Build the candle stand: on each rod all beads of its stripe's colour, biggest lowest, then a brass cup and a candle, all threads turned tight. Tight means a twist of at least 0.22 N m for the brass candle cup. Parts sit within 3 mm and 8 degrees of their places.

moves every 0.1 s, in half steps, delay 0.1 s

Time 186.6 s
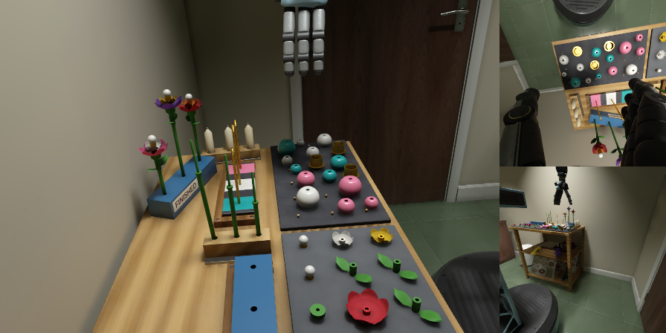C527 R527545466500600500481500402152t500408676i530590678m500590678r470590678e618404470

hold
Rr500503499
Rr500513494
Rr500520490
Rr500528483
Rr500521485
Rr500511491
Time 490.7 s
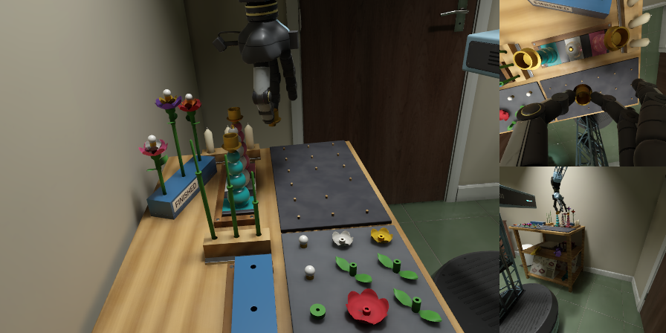C527 R500560435501600504514496599024t500476676i530595676m500523678r470595676e579463510

R440458499501458503500
R454476498502472501500
R470488501502486501500
R485496499
R497498501499500502500
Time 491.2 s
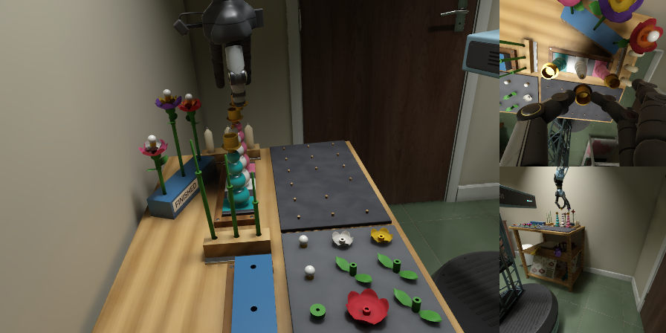C527 R487553435500600505485495599024t500476676i530595676m500523678r470595676e575466506

R500500500
hold
hold
hold
R502498501
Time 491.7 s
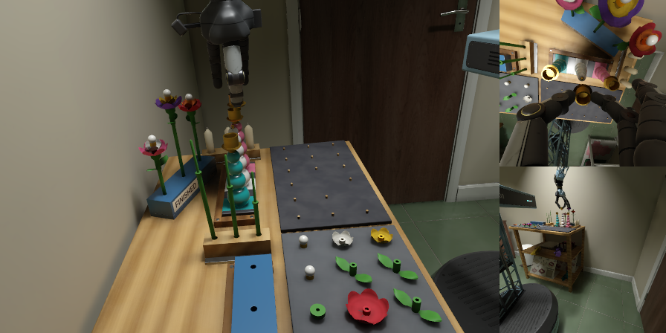C527 R487553435499600505486495599024t500476676i530595676m500523678r470595676e575466506

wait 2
R497504501
R494510499
R487518498
R485524499
R487526498
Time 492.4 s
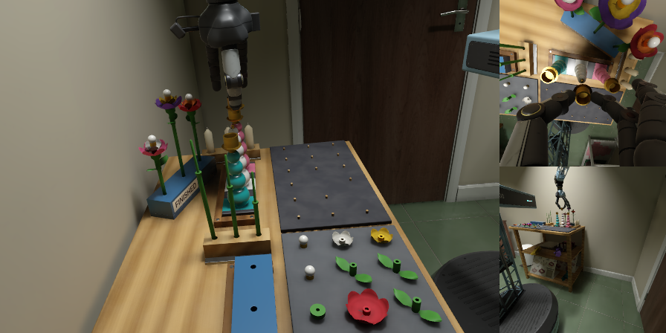C527 R485556435499600505486495599024t500476676i530595676m500523678r470595676e574469505

R491524500
R496518500
R500514500
R503510499
R502506501
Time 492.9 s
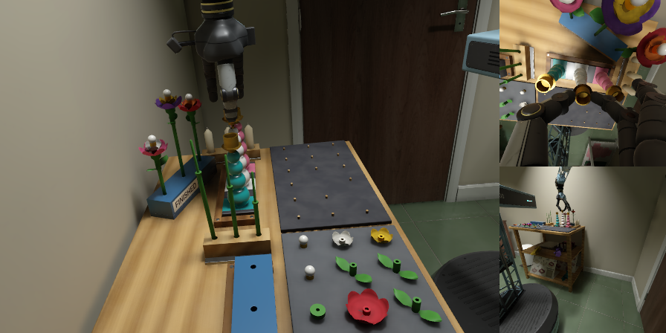C527 R483561435499600505486495599024t500476676i530595676m500523678r470595676e572472504

R500504500
R500502500
hold
hold
R499500502500536500500
R499500502500572500500e500478478
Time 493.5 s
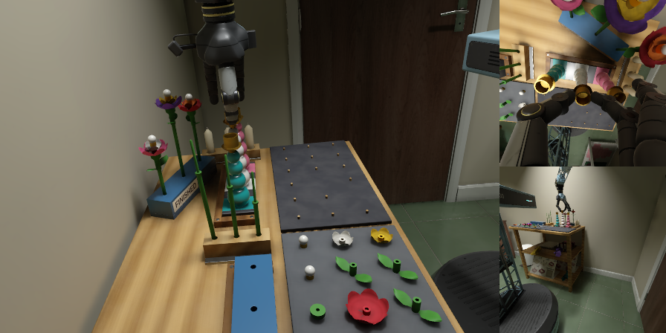C527 R483562435499600505488495599024t500475675i530595676m500523677r470595676e572471504

R499500502500588500500
R499500502500592500500
R499500502500592500500
R499500502500592500500
R498500504500592500500e503478481
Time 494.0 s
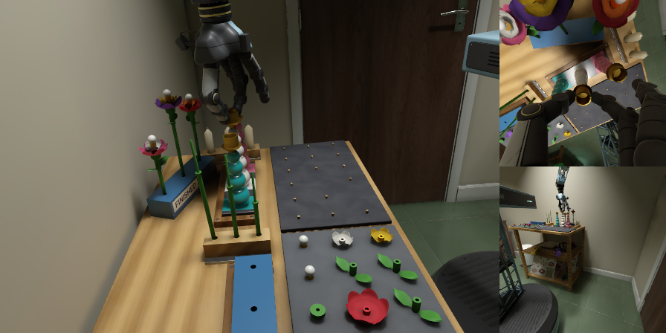C527 R483562435503600504564495577024t500476675i530595676m500523678r470595676e573466499

R498500504500592500500
R499500502500592500500
R498500504500592500500
R498500504500590500500
R501500503500590500500
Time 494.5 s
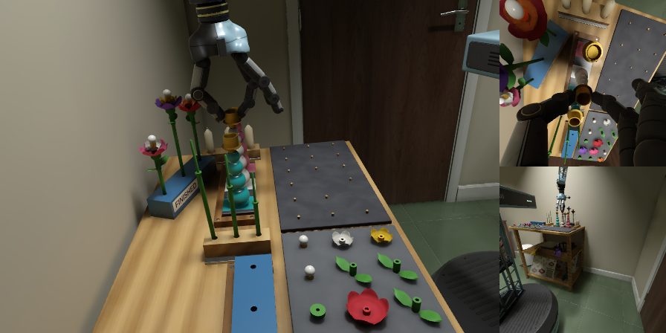C527 R483562435505600500600495504024t500476675i530595676m500524678r470595676e574460495

R500500504500592500500
R501500503498592499500
R501500503500592500500
R501500503500592500500
R501500503500592500500e513464478
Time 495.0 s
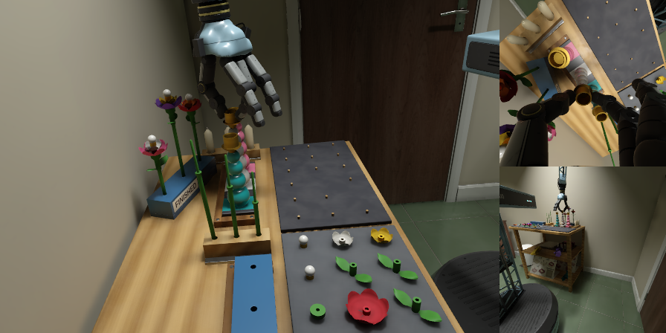C527 R483562436504600496569495428024t500476675i530595676m500524678r470595676e577454492

R501500503499592502500
R502500501500592500500
R502500501500592500500
R502498501500592500500
R502498501500590500500
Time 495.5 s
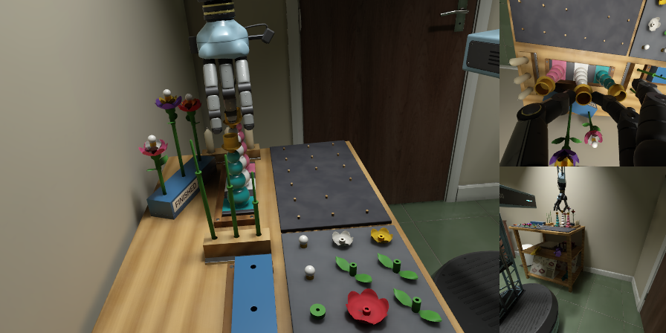C527 R484562436499600495492494400024t500476675i530595676m500524678r470595676e580445484

R502498501500590500500t500507498m500484495
R500500500500588500500
R500498500500558500500
R499498502500522500500
hold
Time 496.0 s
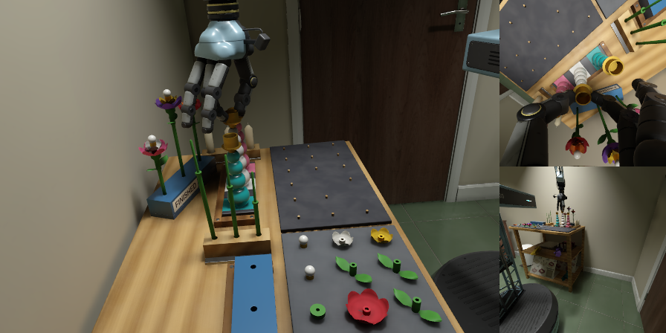C527 R484562435496600496432494427024t500475676i530595676m500523678r470595676e582440477

R501500503
Rt500507498m500488496
Rt500503499m500496498
Rt500499500m500501500
hold
R499500502500496500500t500499500
Rt500499500m500501500
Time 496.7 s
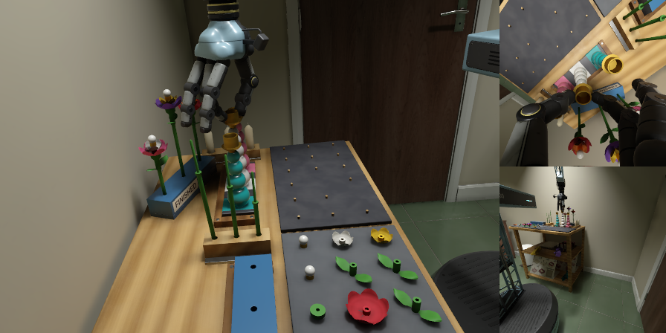C527 R484562436496600496432494427027t500474676i530595676m500526678r470595676e582440478

R502500501500492500500t500497500m500502500
R502500501500464500500t500496500m500504500
R502500501500432500500m500502500e495518524
R499500502500412500500i500511494r500511494
R498500499500408500500t500498500i500517491r500517491
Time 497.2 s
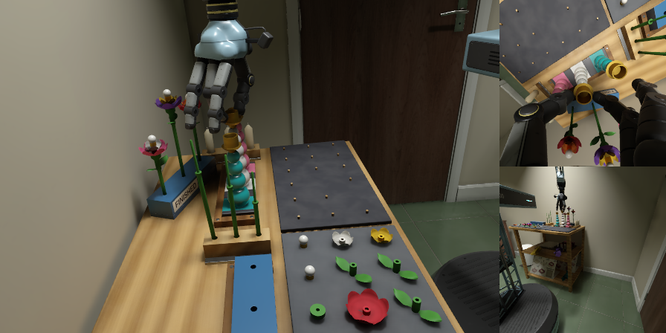C527 R484562436498600495460494408034t500471676i530595676m500529678r470595676e581444482

R497498501500408500500t500499500i500517490r500517490
R499500502500408500500i500515490r500516489
R500500500500408500500i500513490r500513490
R500500500499408502500i500510492r500510492
R498500499499408502500i500507495r500506495
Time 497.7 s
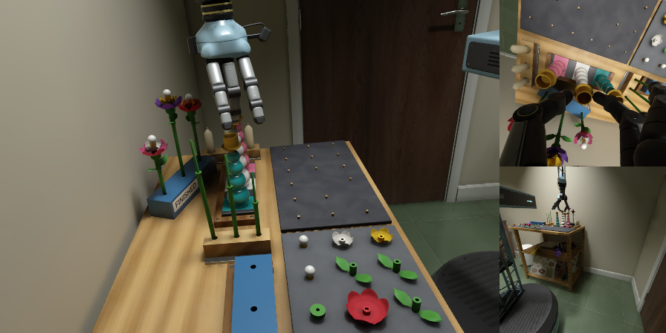C527 R483562436502600495543494410035t500470676i530619661m500529678r470620661e577452491

R498500499502408501500
R499502497502408501500e487526509
R499500497500408500500r500501499e488530516
R501500498500408500500
R500500500500408500500
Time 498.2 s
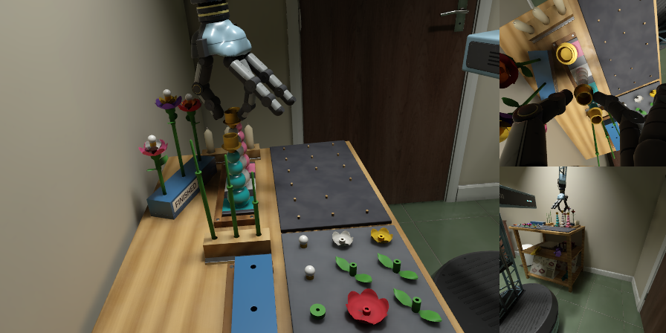C527 R483562436505600498596495473035t500470676i530625657m500529678r470624657e574460496

R501500498500408500500
R501498498500408500500
R501500498502408501500
R502500496501408503500
R502500496499410502500
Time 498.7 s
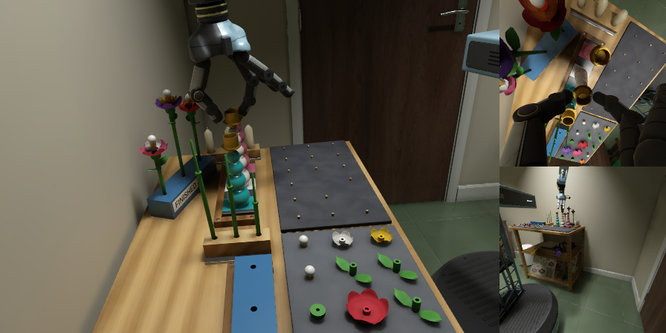C527 R483562435504600503584495554035t500470676i530624657m500529678r470625657e572466499

R503500499500410500500
R502500501500408500500
R503500499500408500500
R503498499500410500500
R503498499500416500500
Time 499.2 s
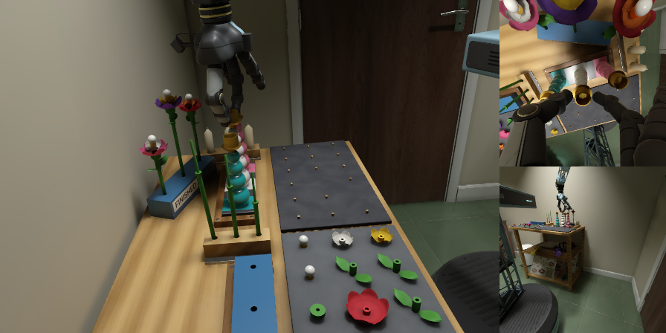C527 R483562435501600505516495599035t500470676i530624657m500529678r470625657e572471503

R503500499500444500500
hold
hold
hold
R502498501t500503500m500497500
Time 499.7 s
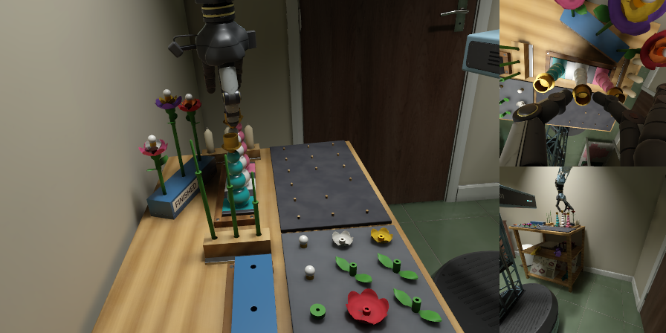C527 R483562435499600505483495598035t500470676i530624657m500529678r470625657e572472504

R503498499t500507500m500493500
R503498499500502500500t500510500m500490500
Rt500501500m500498500
R502498501500502500500t500503498i500498502m500493497r500497503
R502500501500508500500t500506497i500494505m500487495r500493506
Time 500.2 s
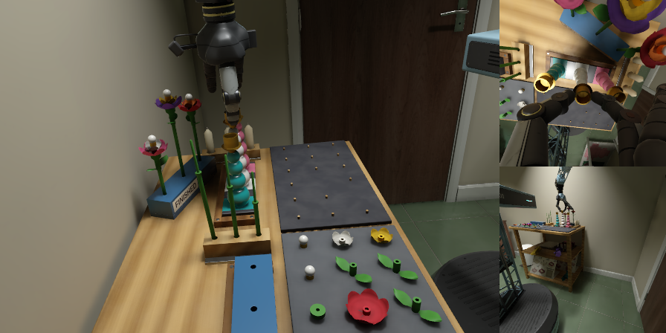C527 R484562435499600505484495599027t500474676i530624657m500524679r470624657e572472505

R500500500500540500500t500509496i500493506m500485494r500493506
R498498499500572500500t500509497i500492506m500487495r500492506
R498498499500588500500t500510497i500492506m500486495r500492506e502472474
R500498500500592500500i500492506r500492506
R499498502500594500500i500492505r500492505
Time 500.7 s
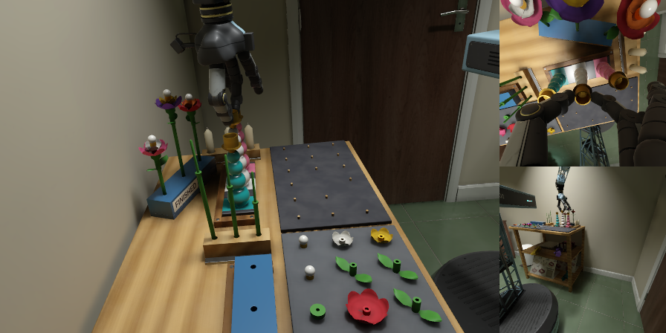C527 R484562435502600504543495590025t500475675i530613667m500523678r470612667e573467500

R499498502500592500500i500492505r500492505
R499498502500592500500i500492505r500492505
R499498502500592500500i500492505r500492505
R498498504500592500500
R498498504500592500500
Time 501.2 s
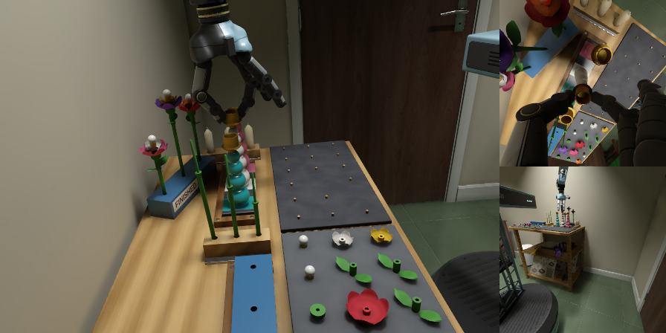C527 R483562435505600501596495527025t500475675i530601674m500523678r470601674e573463497

R501498503500592500500e508472484
R500498504500592500500
R500498504500592500500
R503498504500592500500
R503498504500592500500
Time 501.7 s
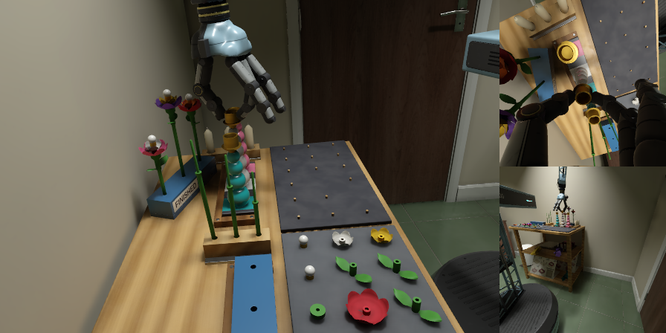C527 R483562435504600497584495446025t500475675i530600675m500524678r470600675e576456493

R503498504500592500500
R503498504500594500500
R503498504500594500500
R503498504498592499500
R503498504498592499500e513466469
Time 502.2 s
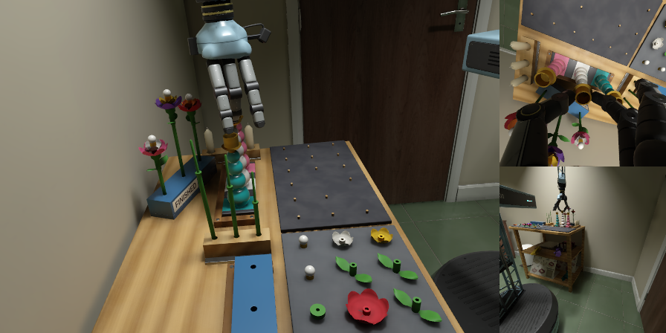C527 R483562435500600494515494401025t500475675i530600675m500524678r470600675e579448488

R504498502500592500500
R504498500500592500500
R504498502500592500500
R502498501500584500500
R502498501500550500500
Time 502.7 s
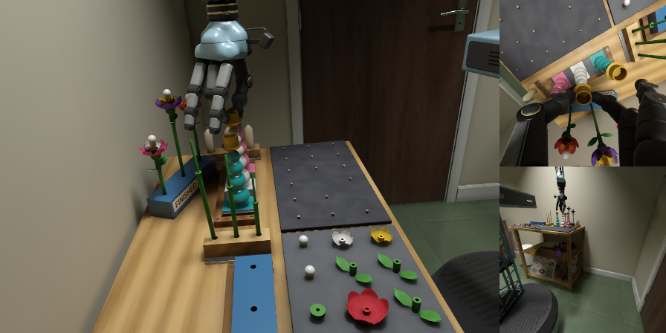C527 R484563436496600496438494422025t500476675i530600675m500524678r470600675e582441478

R502498501500518500500
hold
hold
R502498501500498500500t500505499m500488497
Rt500502499m500497499
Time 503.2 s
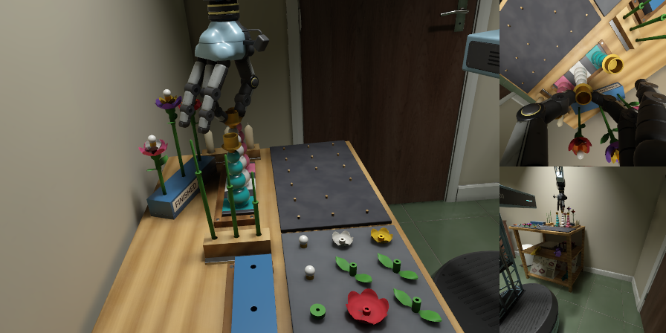C527 R484563436496600496432494427025t500476675i530600675m500525678r470600675e582440477

R502498501500498500500t500499500m500501500
R502498501500492500500
R500498500500460500500t500499500
R499498502500426500500t500499500m500500499
R499500502500410500500t500497500m500502500
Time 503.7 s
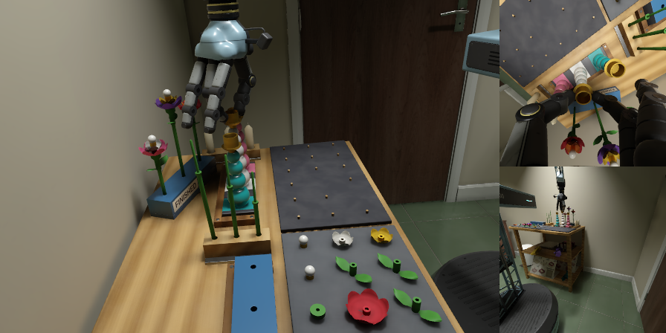C527 R484562436497600495455494411028t500474675i530600675m500526678r470599675e581442481

R500502500500408500500
R498500499500408500500m500502500
R499500502500408500500t500498500i500507496m500501500r500507496e488530525
R500500500500408500500t500498500i500514491r500514491
R499498497500408500500i500514491r500514491
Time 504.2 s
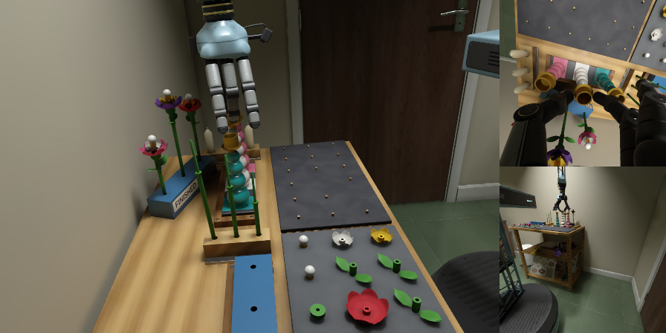C527 R484562436502600495537494407034t500471676i530606671m500529678r470605671e578450489

R498500499500408500500i500513490r500514490
R498502499502408501500t500499500i500513490r500513490
R501500498502408501500i500510492
R502498496500408500500r500506495
R501500498500408500500i500502498e489534522
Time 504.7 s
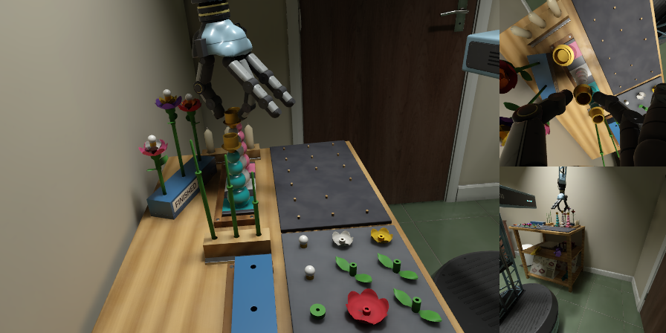C527 R483562435505600498594495466035t500470676i530623659m500529678r470623658e575458494

R498500499499408502500i500502498
R501500498500408500500
R502500496500408500500i500503497
R502500496500408500500
R503500499500408500500
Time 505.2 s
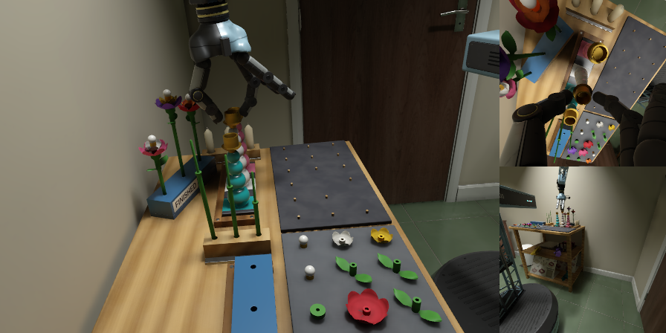C527 R483562435505600502587495548035t500469676i530622659m500529678r470624658e573466498

R503500499500408500500
R503500499500408500500i500504496
R503500499499410502500
R503500499499410502500
R503498499500410500500
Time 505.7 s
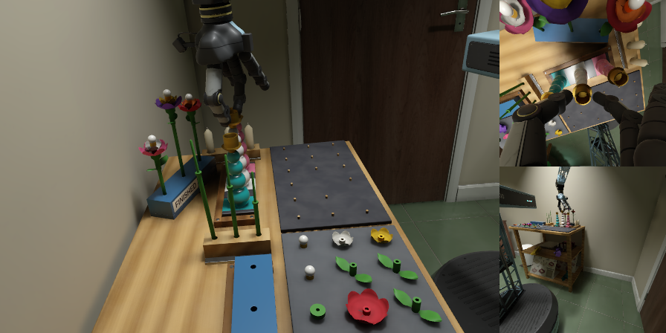C527 R484562435501600505522495597035t500469676i530622659m500529678r470624657e572470503

R502500501502418501500
R502500501500448500500
hold
R501498498500498500500
hold
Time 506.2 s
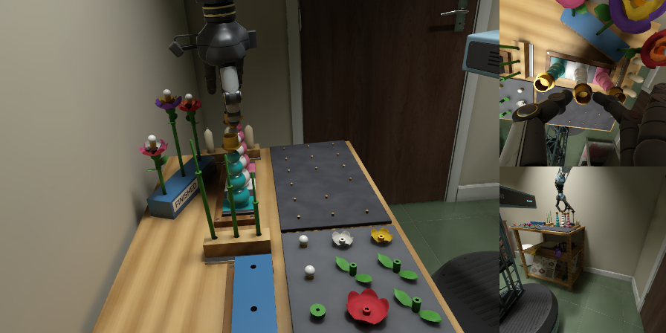C527 R484562435499600505482495598035t500469676i530622659m500529678r470624657e572472505

Rt500501500i500502498m500498500
Rt500505500m500495500
R501500498500502500500t500508500m500491500
Rt500511500i500503497m500490500
R501500498500502500500t500501500i500503497m500497499
Rt500502498i500500499m500491496r500497502
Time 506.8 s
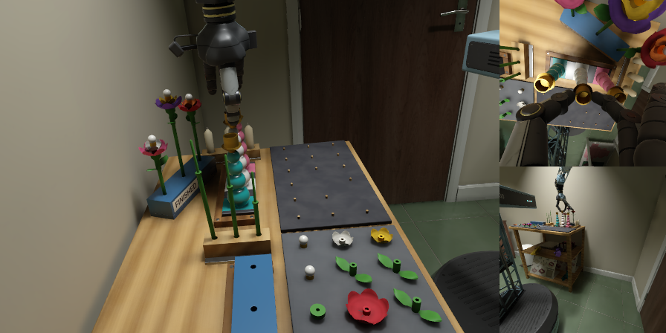C527 R484562435499600505484495598025t500475676i530621661m500525679r470624657e572472504

R500500500500508500500t500505497i500496503m500485494r500493506
R500500500500540500500t500506497i500494505r500493506
R499498497500572500500t500509497i500495504m500485495r500492506
R499498497500588500500i500496503r500492506e503468472
R500498500500592500500t500508498i500496502r500492506
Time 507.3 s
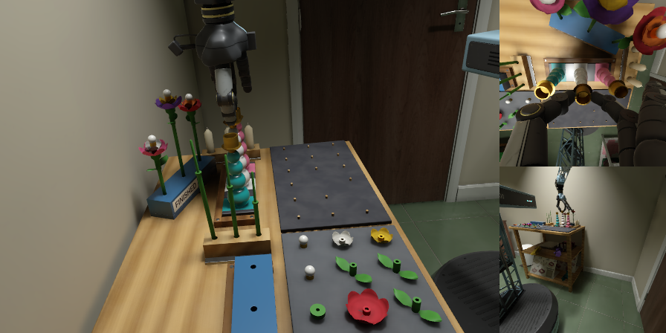C527 R484563435501600505519495598024t500476675i530612667m500524678r470615665e572469501

R500498500500594500500i500497502m500485495r500492505
R499498502500594500500i500498501r500493504
R499498502500592500500i500495503r500497502
R500498500500592500500i500496503r500495503
R500498500500592500500i500496503r500495503
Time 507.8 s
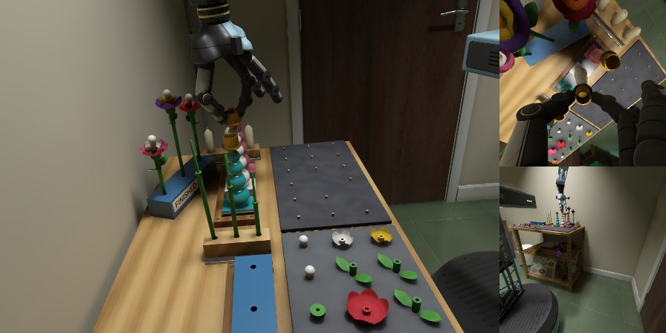C527 R483563435505600503586495551024t500475675i530606671m500523678r470606671e573464497

R499498502500592500500i500498501r500497501
R499498502500592500500i500502498r500498501e511474487
R501498503500592500500r500498501
R501498503500592500500r500496502
R502498501500592500500
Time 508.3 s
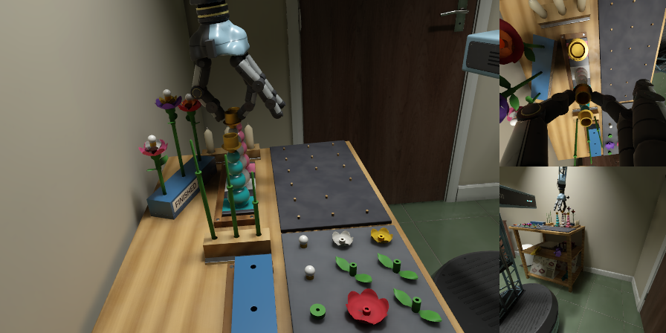C527 R483563435505600498595495469024t500475675i530601674m500523678r470601674e575458493

R502498501500592500500
R502498501500592500500
R502498501500592500500r500498501
R502498501500592500500e513466473
R502498501500592500500
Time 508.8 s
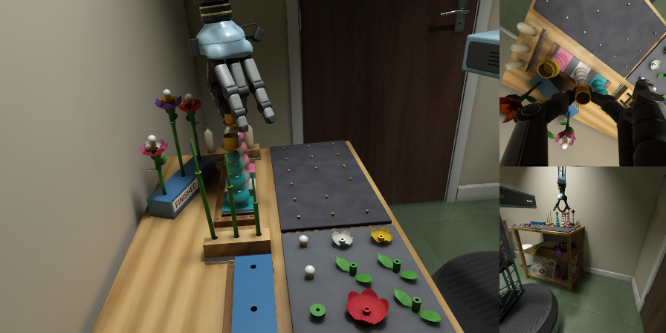C527 R483563435502600495540495408024t500475675i530601674m500523678r470597676e578450488

R502498501498592499500
R502498501498592499500
R504498502500592500500
R504498500500592500500
R503498499500584500500
